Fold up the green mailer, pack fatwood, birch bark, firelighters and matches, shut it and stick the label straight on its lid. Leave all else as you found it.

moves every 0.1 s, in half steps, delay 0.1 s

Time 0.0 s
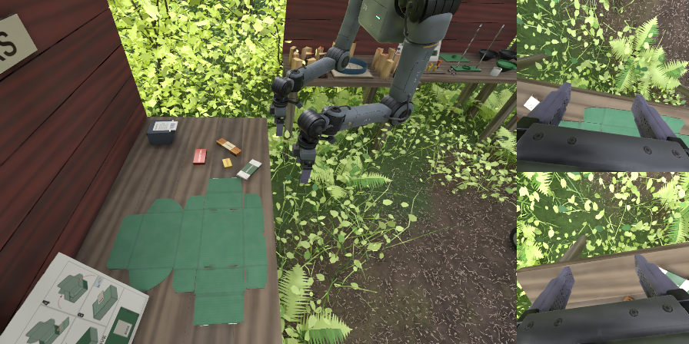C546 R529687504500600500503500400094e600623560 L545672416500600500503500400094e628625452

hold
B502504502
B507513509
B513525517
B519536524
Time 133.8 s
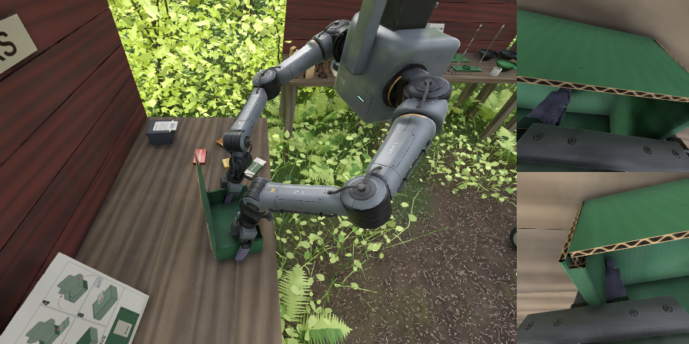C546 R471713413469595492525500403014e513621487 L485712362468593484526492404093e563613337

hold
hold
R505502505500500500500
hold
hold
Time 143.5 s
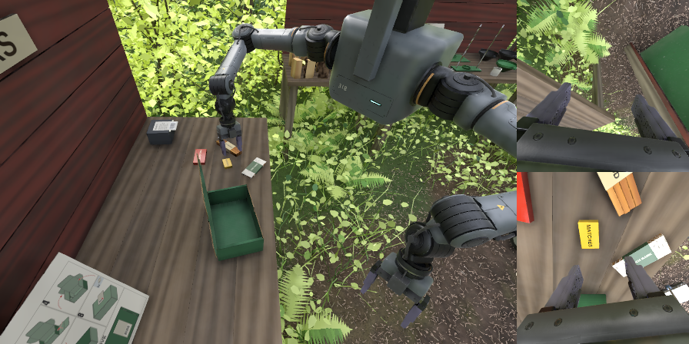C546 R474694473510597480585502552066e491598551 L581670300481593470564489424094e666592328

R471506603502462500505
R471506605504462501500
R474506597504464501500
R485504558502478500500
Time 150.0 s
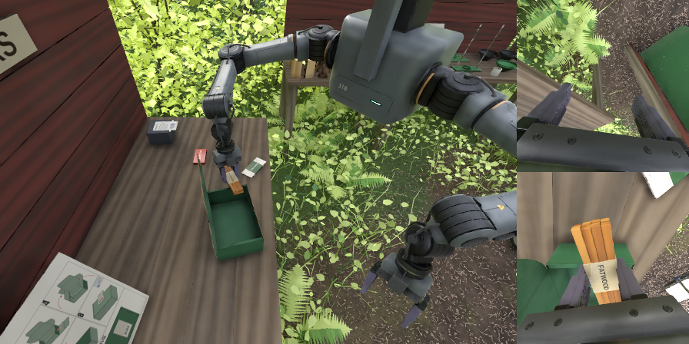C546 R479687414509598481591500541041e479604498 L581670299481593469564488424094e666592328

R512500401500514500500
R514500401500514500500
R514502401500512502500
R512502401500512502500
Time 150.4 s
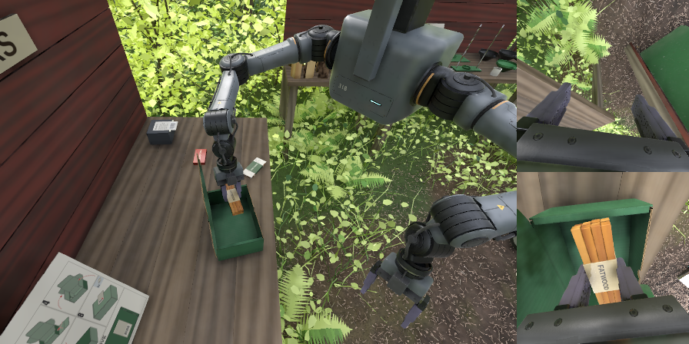C546 R481688392507598481595500532041e483605477 L581670299481593469564488424094e666592328

R513500407498512500500
R509500443498508500500
hold
R497500504
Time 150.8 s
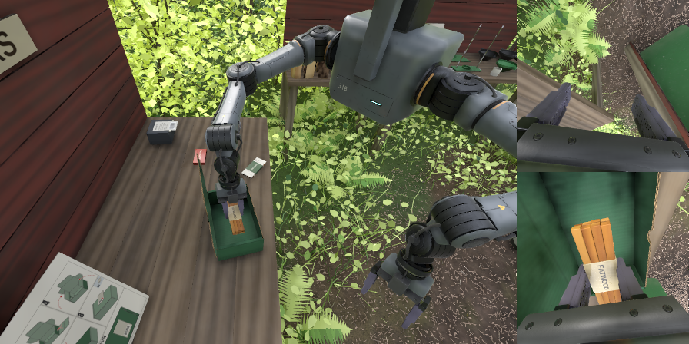C546 R483688379506598480597500526041e489605464 L581670299481593469564488424094e666592328

hold
R500504500
R500532500
R499562504
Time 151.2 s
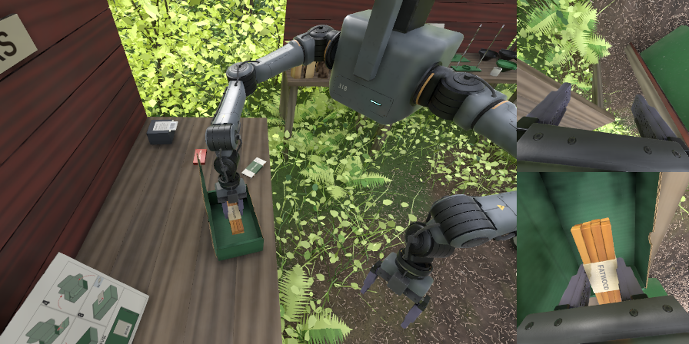C546 R483691379506598480597500526041e490606464 L581670299481593469564488424094e666592328

R501574506
R499572506
R497562504
R498550502
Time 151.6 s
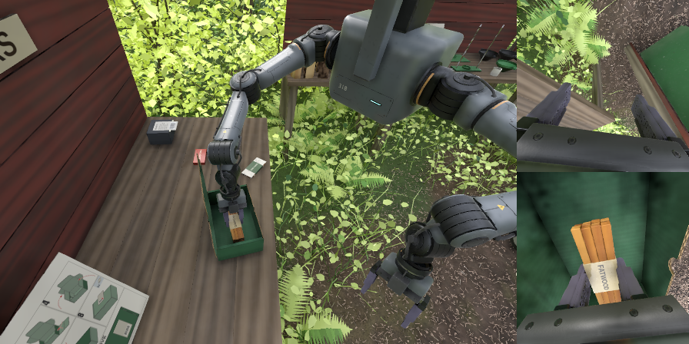C546 R483707380506598480597500526041e493614462 L581670300481593469564488424094e666592328

R500538500
R500528500500502502518
R500516500
R500504500500500500500
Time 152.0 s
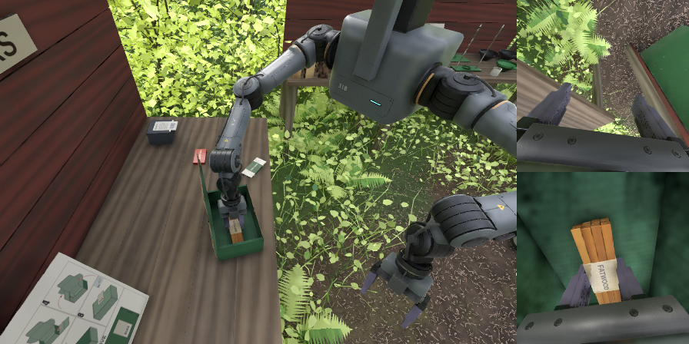C546 R483713381505598480597500525041e495618461 L581670300481593469564488424094e666592328

hold
hold
hold
hold
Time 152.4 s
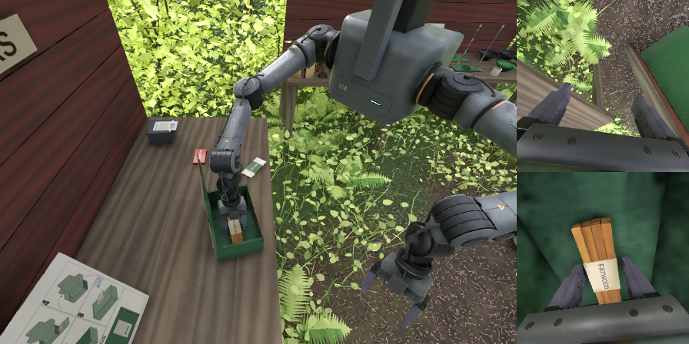C546 R483713380505598480597500525059e495618461 L581670299481593470564488424094e666592328

hold
R500454500e481468507
R500408500e469448517
R496392501
R501402508502502498503
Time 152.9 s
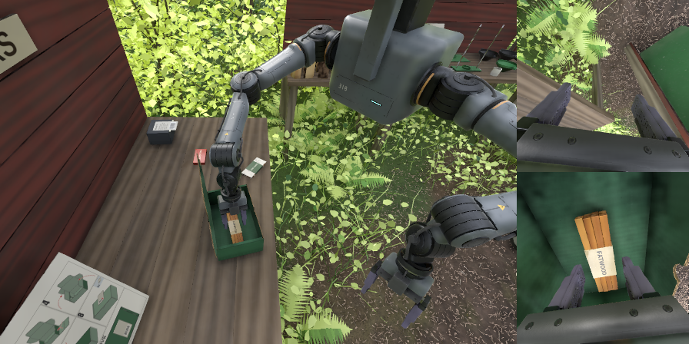C546 R483700380505598479597501525059e490609464 L581670299481593469564489424094e666592328

R507432533504510499500
R508464562504518499507
R512492587506526499500e468500576
R514510601509532497508e470492576
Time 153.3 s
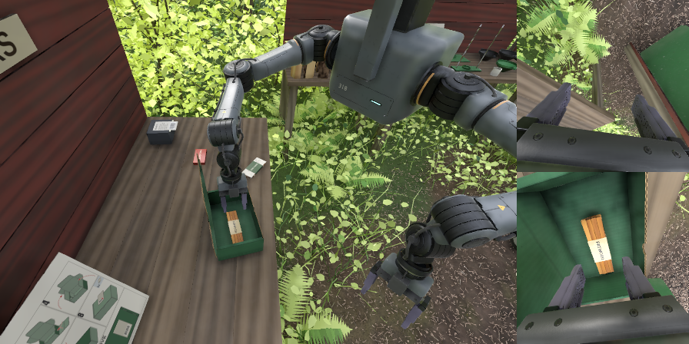C546 R484687390503598481599500516066e483606477 L581670299481593470564489424094e666592328

R516514606509532497500e475494579
R516514606509532497504e480486578
R517516608509532497500e484484574
R515514608509532497504e488484573
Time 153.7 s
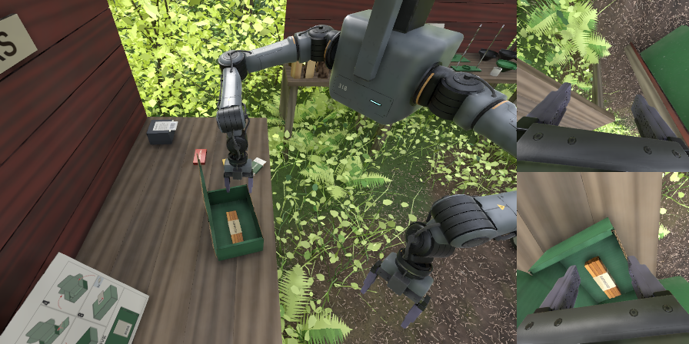C546 R488690413501599487600498490074e479603495 L581670299481593470564489424094e666592328

R516514606509534497500e493486572
R516514604509534497504
R518514606509532497500
R518514606511532498504
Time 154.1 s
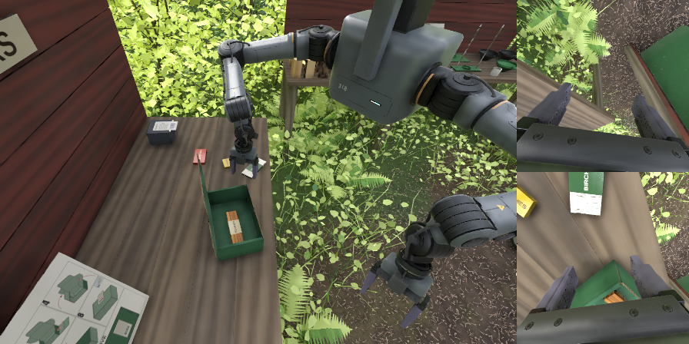C546 R492693437500600493594498465082e478602512 L581670299481593470564489424094e666592328

R516514606510532500500
R515514598508530499500
R511508560504518499500
R503502519
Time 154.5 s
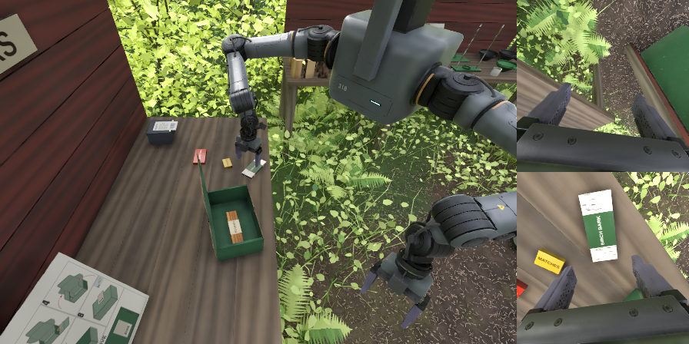C546 R495696459500600500583500444086e481602527 L581670300481593470564489424094e666592328

hold
hold
R520532515502498500497
R538562528500496500496e507524505
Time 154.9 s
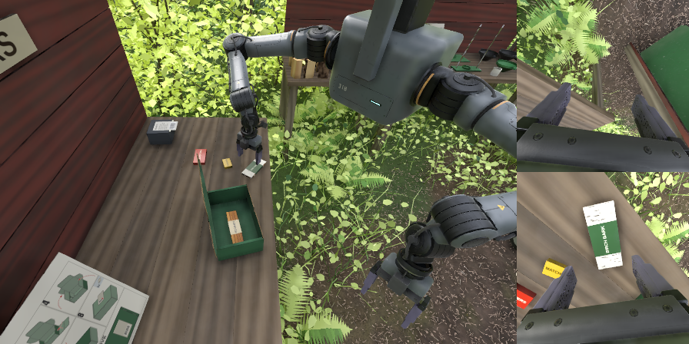C546 R496697460499600499583500444086e481603527 L581670299481593469564488424094e666592328

R531566519
R509556507
R498548500500500500500
R500540498
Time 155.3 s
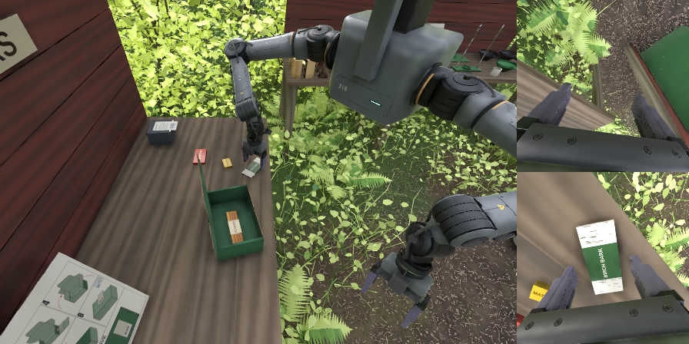C546 R501711464500600500584500445082e482609527 L581670299481593470564488424094e666592328

R502524500
hold
hold
R500498500500500500496
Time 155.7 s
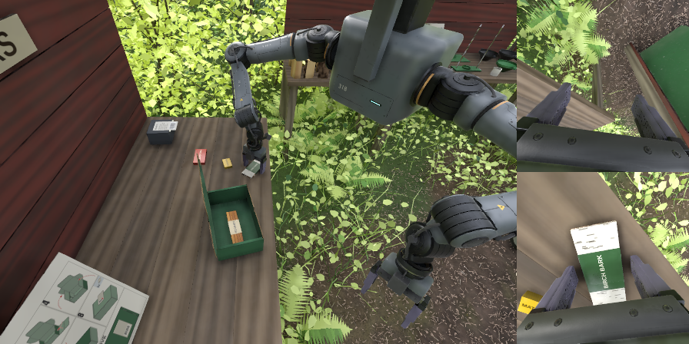C546 R501715464500600500584500445082e483610526 L581670300481593469564488424094e666592328

hold
hold
hold
R498500500500500500496
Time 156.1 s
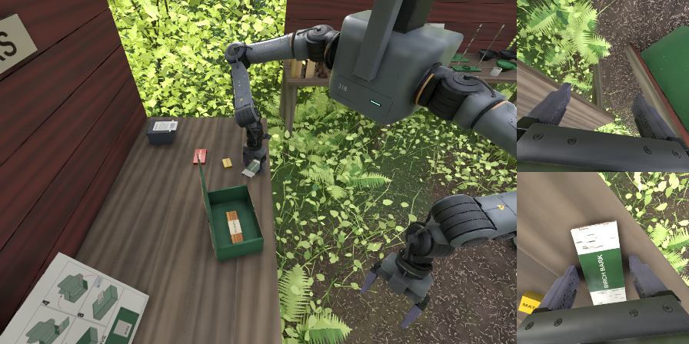C546 R501715464500600500584500445078e483610526 L581670299481593470564488424094e666592328

hold
R500500500500500500496
hold
R500500500500500500496
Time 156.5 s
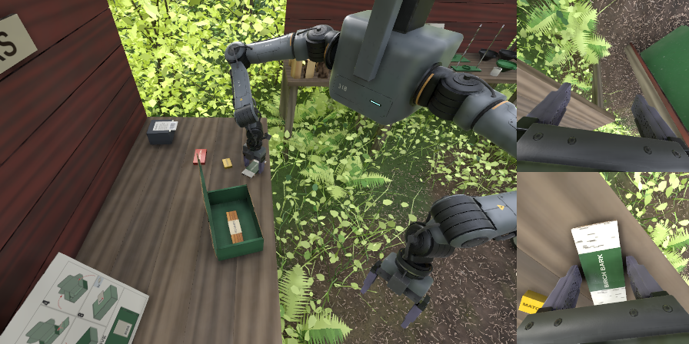C546 R501715464500600500584500445070e483610526 L581670299481593469564488424094e666592328

hold
R500500500500500500496
hold
R500500500500500500496
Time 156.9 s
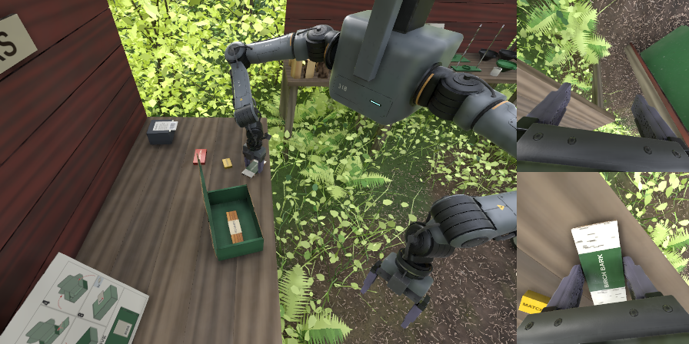C546 R501715464500600500584500445062e483610526 L581670299481593469564488424094e666592328

hold
R500500500500500500496
hold
R500500500500500500496
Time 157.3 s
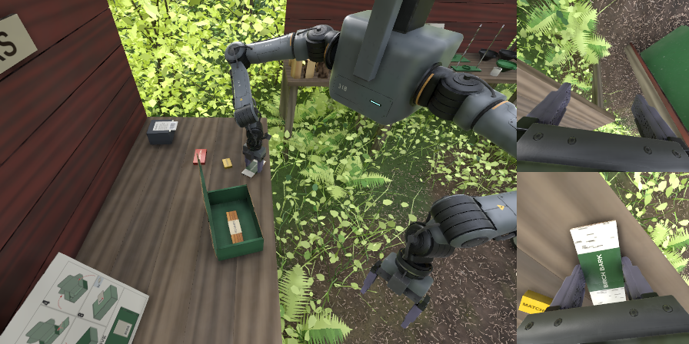C546 R501715464500600500584500445055e483610526 L581670299481593469564488424094e666592328

hold
R500500500500500500496
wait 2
R501458496
R498416488500496500500
R491412466500488500500e486458475
R489424444500482498500e480454448
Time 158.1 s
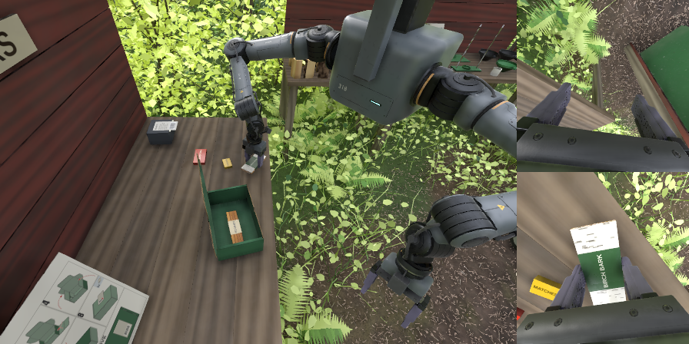C546 R500701460500600499586500449055e481604525 L581670300481593470564489424094e666592328

R486434425500476500500e477444426
R483446418502474500500e481448414
R481462414502474500500e488452409
R482476408500472500500e495458404
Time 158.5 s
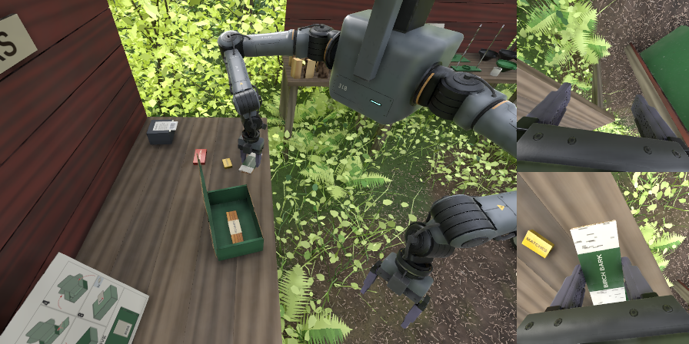C546 R496689443500600500594500466055e477593507 L581670299481593469564488424094e666592328

R479488402498472500500e503476407
R480496400498474500500
R480500400500474502500
R482504400500472502500
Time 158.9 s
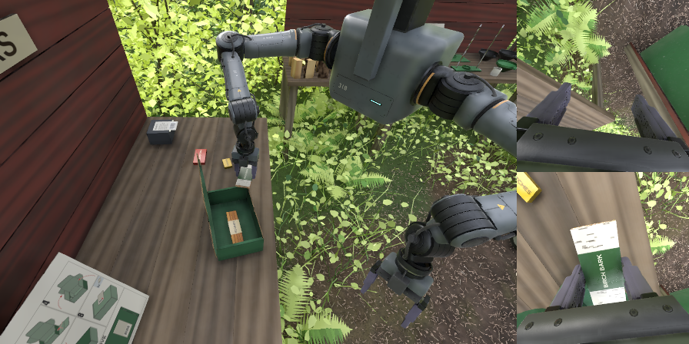C546 R492688421500600500599500487055e479590486 L581670299481593469564488424094e666592328

R480502400498472500500
R480502400500474500500
R480502400500474502500
R480502398498472502500e550496403
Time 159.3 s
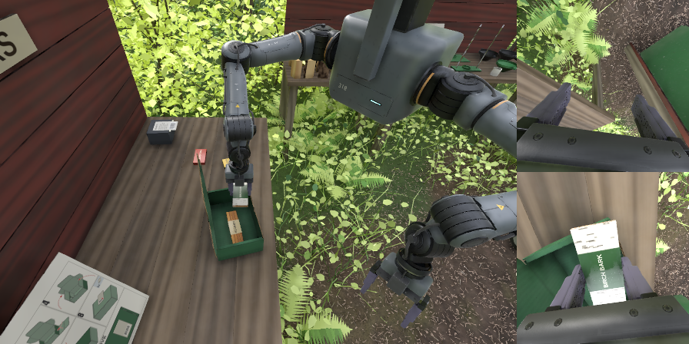C546 R487688398500600500600500508055e486591465 L581670299481593469564488424094e666592328

R478502399500474500500
R478500407500476500500
R489500444498484502500
R495500483
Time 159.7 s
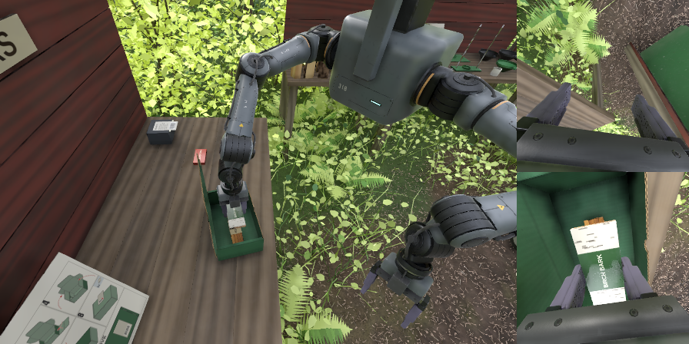C546 R484689379500600500597500526055e500592446 L581670299481593469564488424094e666592328

hold
hold
R500536498
R500570500
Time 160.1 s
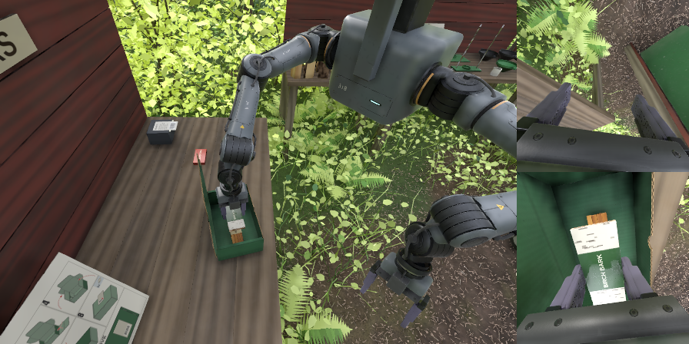C546 R483692379500600499597500526055e501594446 L581670299481593469564488424094e666592328

R504578503
R500566502
R498548500
R498532500500500500519
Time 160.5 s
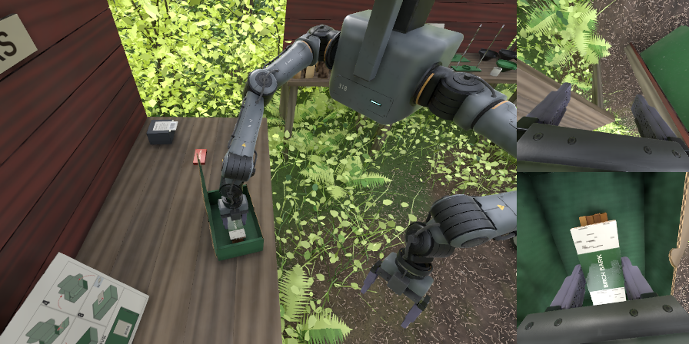C546 R483706380500600500597500526055e506604443 L581670299481593469564488424094e666592328

R500516498
R500506500
hold
hold
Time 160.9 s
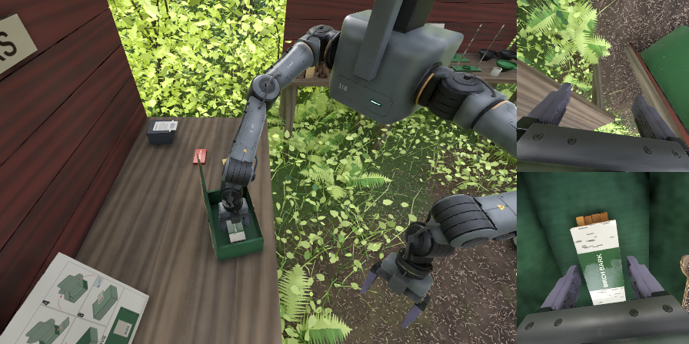C546 R483709379500600500597500526074e507606442 L581670299481593469564488424094e666592328

hold
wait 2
R500452500
R500408502
R493396509e457424530
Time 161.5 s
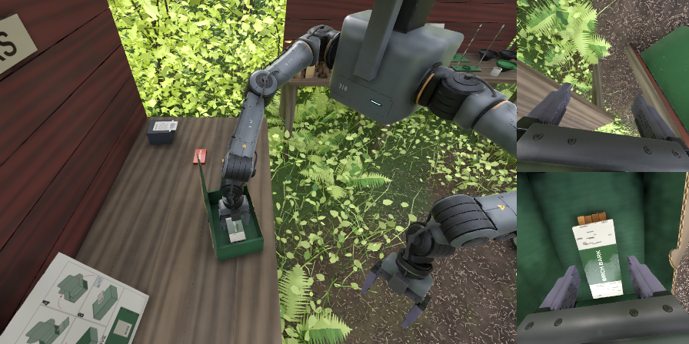C546 R483699379500600499597500526074e502599445 L581670299481593469564488424094e666592328

R494414523502502500500e462434536
R489448555502504498500e448454559
R482480586500504498500 Le500500500
R473494603500506500500
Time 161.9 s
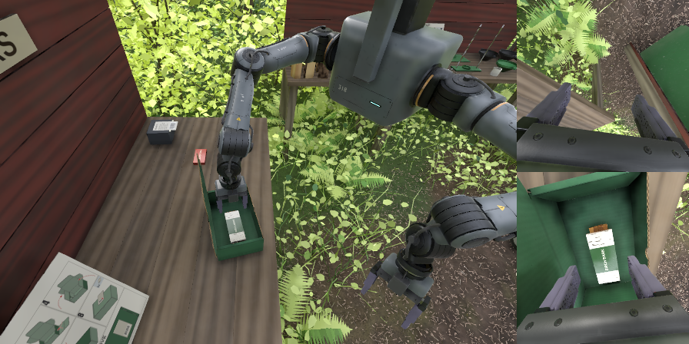C546 R481686391500600500597500524074e490588458 L581670299481593470564488424094e666593328

R473500605500506500500
R477504606500506498500
R475500605500506498500
R473502607500506500500
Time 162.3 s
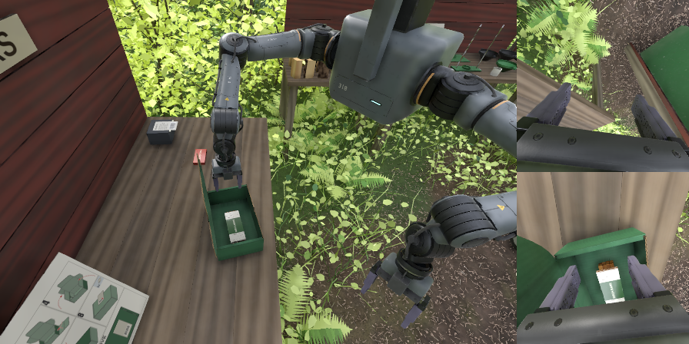C546 R475686415500600500598500519074e480586481 L581670300481593470564489424094e666592328

R475502607500506500500
R475502605502506500500
R475502605502506500500
R475502605500506498500e501494597
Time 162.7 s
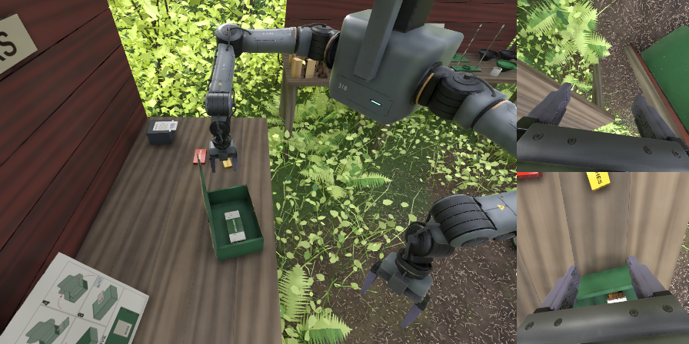C546 R469686438499600500599501514074e477586504 L581670299481593470564489424094e666592328

R473502603500506498500e505490596
R468504598500506500500
R461506593500506500503
R450512583502506500500
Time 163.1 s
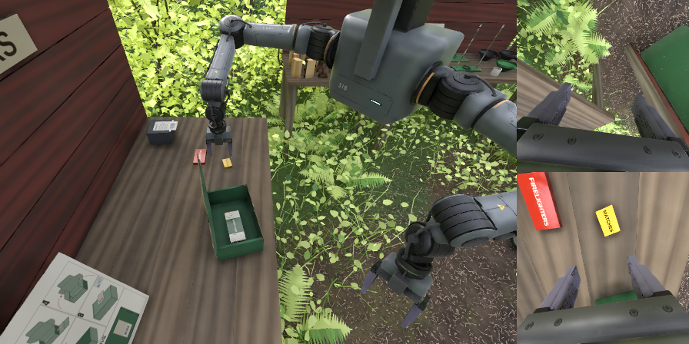C546 R462687461500600499600500510074e479585525 L581670299481593470564488424094e666592328

R438516573502506500506
R425522561500506500500
R417528552500506500511e498506502
R412530547500506500500
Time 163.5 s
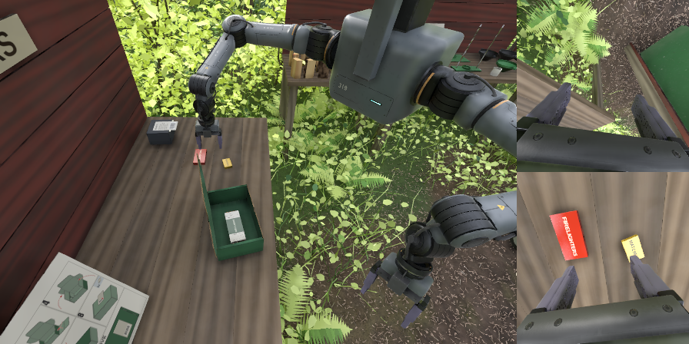C546 R446692475500600500600500505085e481587530 L581670300481593470564488424094e666592328

R413526539500504502500
R445518526
hold
hold
